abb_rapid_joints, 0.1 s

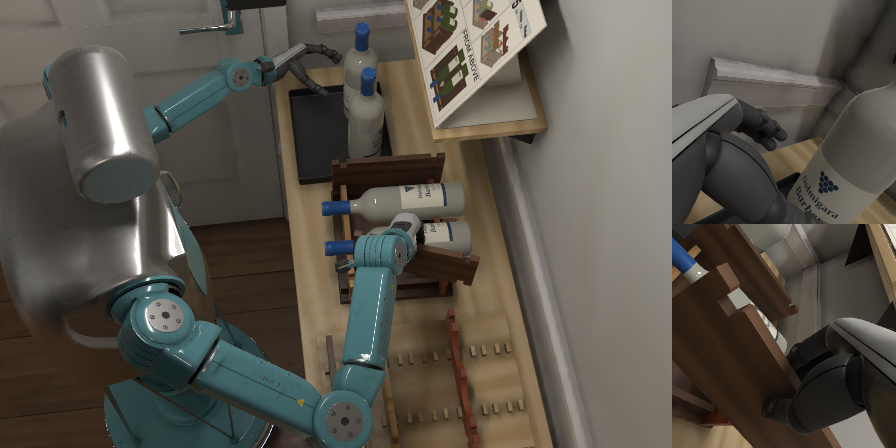R joints 67 47 -69 111 52 -59 3, 519 -158 239, 29 -17 -94, 57 82 3, 7, tips 15 36 124, 24 59 125, 6 59 125. L joints 5 13 16 87 46 -25 39, 556 369 121, 72 -56 -41, -62 -79 0, 87, tips 15 4 124, 21 -98 126, 4 -98 125. Torso joints 395. Base. Camera 130 -742 1671, 17 43 -89, 93 -37 0
T_ROB_R: MoveAbsJ [66.7,47.2,-69.2,110.7,51.6,-59.0,2.6], vmax, fine, tool0;
T_ROB_R: g_MoveTo 7.5;
T_ROB_R: Set_thumb [15.4,36.5,124.4];
T_ROB_R: Set_index [24.0,58.9,125.3];
T_ROB_R: Set_middle [5.9,59.0,124.9];
T_ROB_L: MoveAbsJ [5.5,13.1,15.8,87.0,45.6,-25.4,39.3], vmax, fine, tool0;
T_ROB_L: g_MoveTo 87.5;
T_ROB_L: Set_thumb [15.4,4.4,124.3];
T_ROB_L: Set_index [21.3,-98.1,125.5];
T_ROB_L: Set_middle [4.1,-98.0,125.3];
Set_torso [394.9];
Set_base [0.0,0.0,0.0];

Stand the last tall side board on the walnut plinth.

T_ROB_R: MoveAbsJ [66.3,46.9,-70.6,108.9,57.3,-54.2,-8.0], vmax, fine, tool0;
T_ROB_R: g_MoveTo 0.0;
T_ROB_R: Set_thumb [16.4,47.8,120.9];
T_ROB_R: Set_index [22.9,53.4,123.5];
T_ROB_R: Set_middle [5.6,53.2,122.3];
T_ROB_L: MoveAbsJ [5.4,13.2,15.8,87.0,45.7,-25.3,39.3], vmax, fine, tool0;
T_ROB_L: g_MoveTo 87.7;
T_ROB_L: Set_thumb [15.0,4.7,124.3];
T_ROB_L: Set_index [21.1,-98.9,125.5];
T_ROB_L: Set_middle [4.1,-97.5,125.3];
Set_base [0.0,0.1,0.0];
